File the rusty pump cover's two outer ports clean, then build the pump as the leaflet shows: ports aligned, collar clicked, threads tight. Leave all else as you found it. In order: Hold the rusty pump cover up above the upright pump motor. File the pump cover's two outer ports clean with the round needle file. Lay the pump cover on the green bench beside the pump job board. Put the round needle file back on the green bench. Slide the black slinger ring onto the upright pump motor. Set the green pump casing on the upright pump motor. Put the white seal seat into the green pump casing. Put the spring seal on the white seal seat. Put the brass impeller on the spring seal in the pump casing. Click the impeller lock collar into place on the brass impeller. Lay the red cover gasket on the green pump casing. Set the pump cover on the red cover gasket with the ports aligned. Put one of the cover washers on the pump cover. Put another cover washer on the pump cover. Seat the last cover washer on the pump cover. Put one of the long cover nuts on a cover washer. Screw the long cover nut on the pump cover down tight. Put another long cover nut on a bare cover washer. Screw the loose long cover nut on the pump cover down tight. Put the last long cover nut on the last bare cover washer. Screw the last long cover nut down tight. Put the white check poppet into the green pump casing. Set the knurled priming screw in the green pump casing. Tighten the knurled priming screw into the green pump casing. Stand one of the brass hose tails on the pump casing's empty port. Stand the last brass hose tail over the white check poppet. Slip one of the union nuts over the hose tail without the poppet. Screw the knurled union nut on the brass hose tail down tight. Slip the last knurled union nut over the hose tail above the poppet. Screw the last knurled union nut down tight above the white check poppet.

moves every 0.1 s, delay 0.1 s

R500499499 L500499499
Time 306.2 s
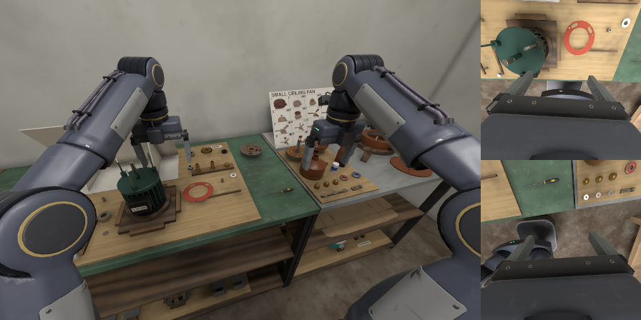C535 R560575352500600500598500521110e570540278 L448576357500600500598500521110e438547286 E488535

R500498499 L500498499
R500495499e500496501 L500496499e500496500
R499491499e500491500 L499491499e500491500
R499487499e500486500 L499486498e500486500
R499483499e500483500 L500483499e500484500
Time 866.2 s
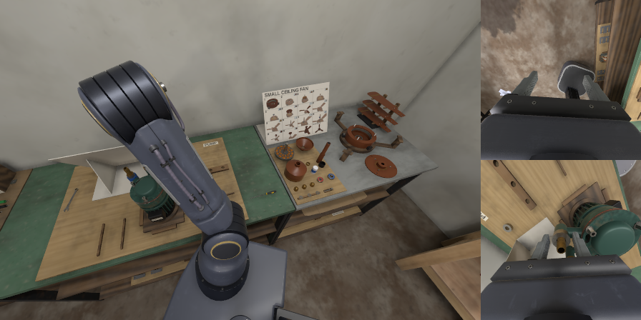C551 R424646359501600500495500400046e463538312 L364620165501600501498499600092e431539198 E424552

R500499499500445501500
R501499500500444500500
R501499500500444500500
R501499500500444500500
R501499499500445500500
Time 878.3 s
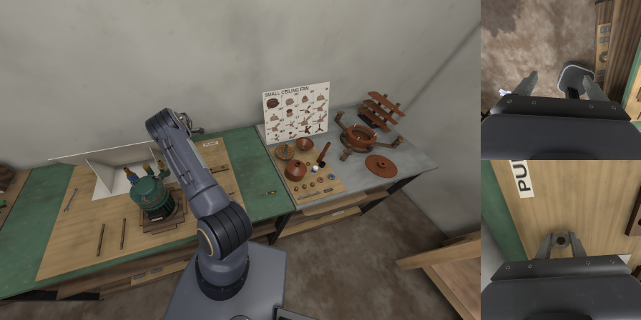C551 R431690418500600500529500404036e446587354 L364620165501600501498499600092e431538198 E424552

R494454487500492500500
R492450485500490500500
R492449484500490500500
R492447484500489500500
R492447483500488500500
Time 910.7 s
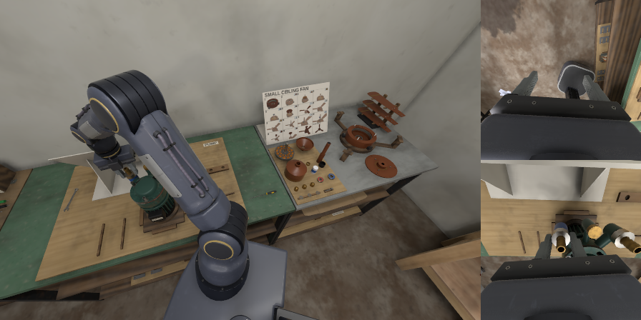C551 R394646350500600500600500509036e453546318 L364620165501600501498499600092e431538198 E424552

R502499500501555500500
R502499500501557500500
R502499501500556500500
R502499500500556500500
R502499500500556500500e487503482
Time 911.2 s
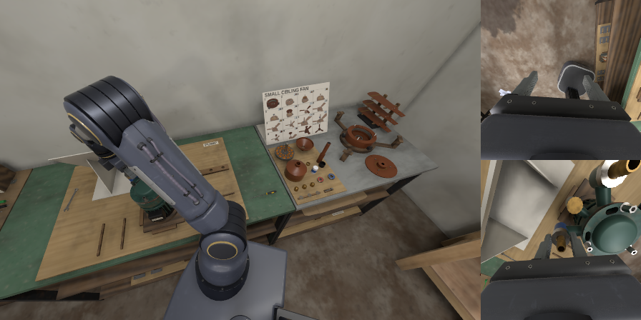C551 R394646351500600500570500428037e448546311 L364620165501600501498499600092e431538198 E424552

R501499499500556500500
R501499499500553500500
R501499500501534500500
hold
hold
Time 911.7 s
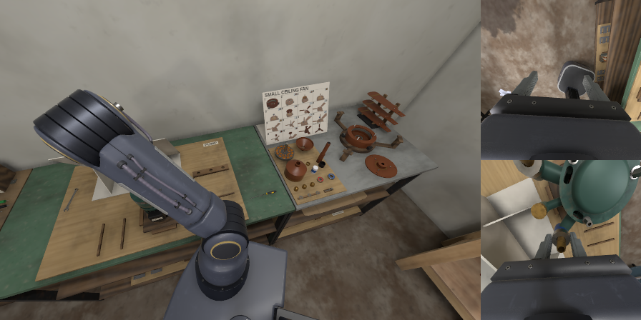C551 R394645351501600500499500400036e443547305 L364620165501600501498499600092e431538198 E424552

hold
R501500500500502500510
hold
hold
hold
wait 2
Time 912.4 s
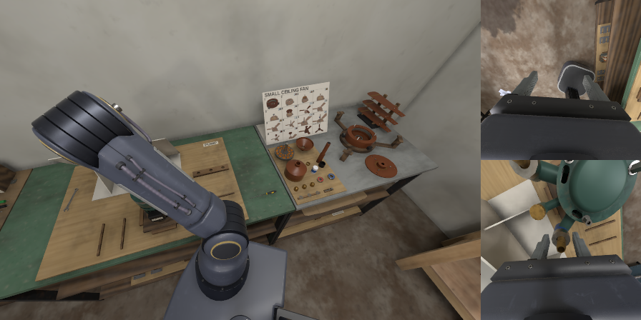C551 R394646351501600500498500400046e443547305 L364620165501600501498499600092e431538198 E424552

R501492499
R501480499
R504469503500497501514
R510462510500492500500
R517464517500484500500
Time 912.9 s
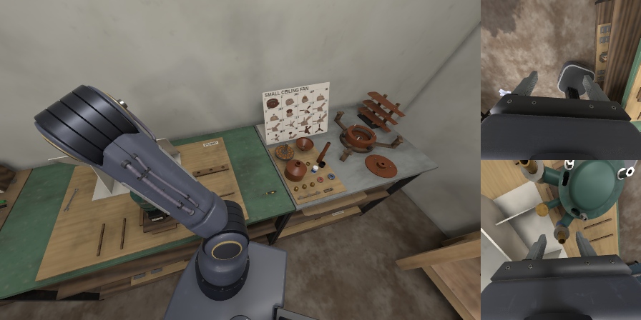C551 R395634352500600500503500400060e449543305 L364620165501600501498499600092e431538198 E424552

R521473523500474500500
R525481527500467500500
R528485530500465500500
R529489531500464500500
R528493530500465499500
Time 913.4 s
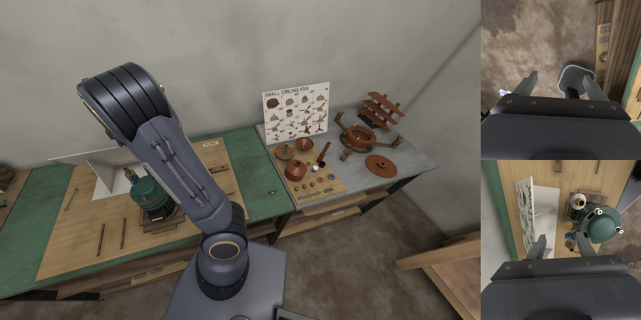C551 R408624367500600500557501418060e461540314 L364620165501600501498499600092e431538198 E424552

R528496530500465499500
R528497529500465500500
R529497530500465500500
R529496531500465500500
R528497530500465500500
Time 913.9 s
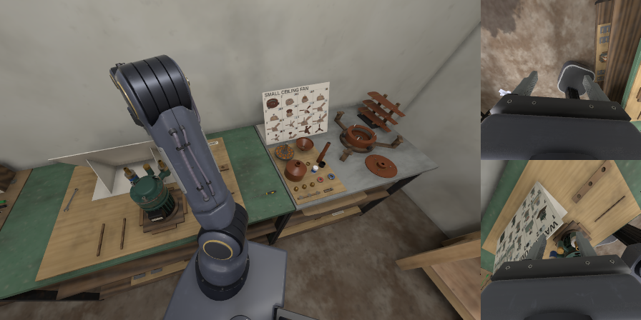C551 R423622383500600500595500468060e468541323 L364620165501600501498499600092e431538198 E424552

R529497530500464500500
R528497530500465500500
R528497530500465500500
R527497529500466500500
R525497526500469500500
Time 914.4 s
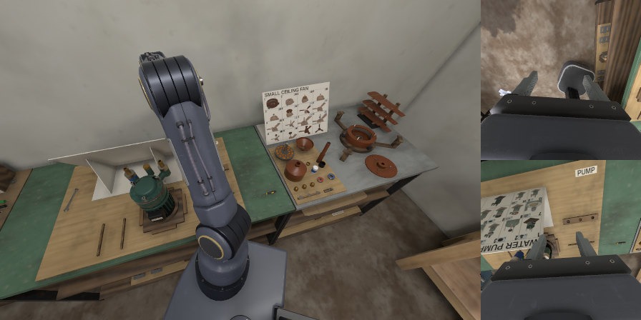C551 R437621399500600500595500532060e471544331 L364620165501600501498499600092e431538198 E424552

R521497522501474500500
R517498516501480500500
R511499510500487500500
R505499504500494500500
hold
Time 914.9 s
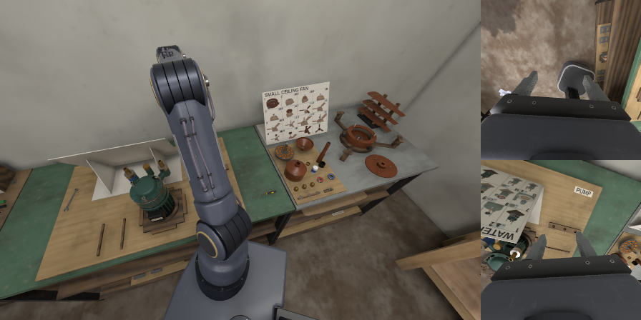C551 R445621407500600499580500560060e472547335 L364620165501600501498499600092e431538198 E424552

hold
hold
hold
R501499498
hold
hold
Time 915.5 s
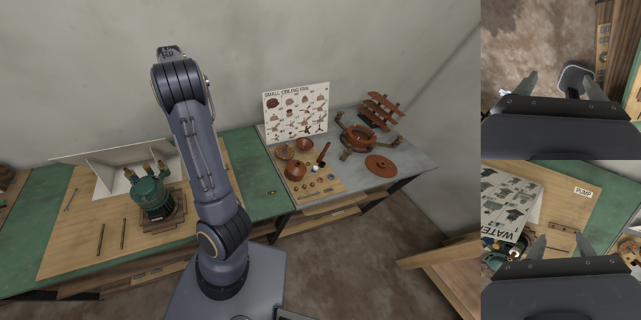C551 R445621407500600500580500560060e472546335 L364620165501600501498499600092e431538198 E424552

hold
hold
hold
hold
hold
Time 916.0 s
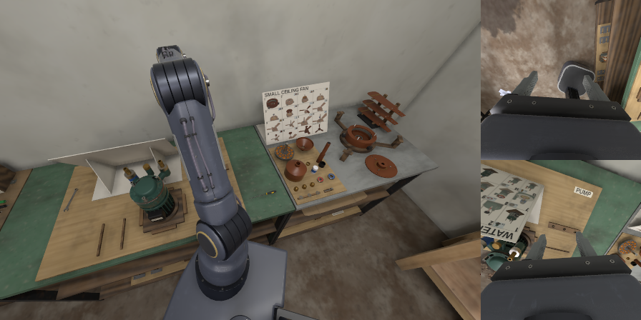C551 R445621407500600500580500560060e472546335 L364620165501600501498499600092e431538198 E424552

hold
hold
hold
hold
hold
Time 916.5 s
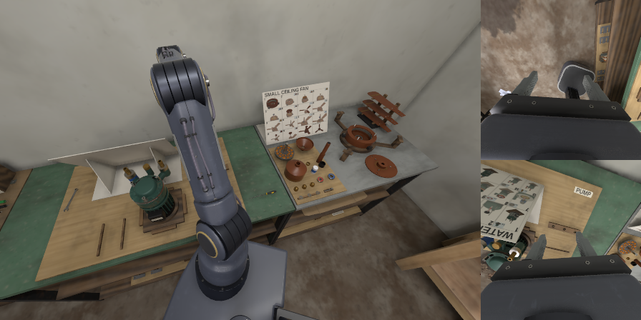C551 R445621407500600500580500560060e472546335 L364620165501600501498499600092e431538198 E424552

done
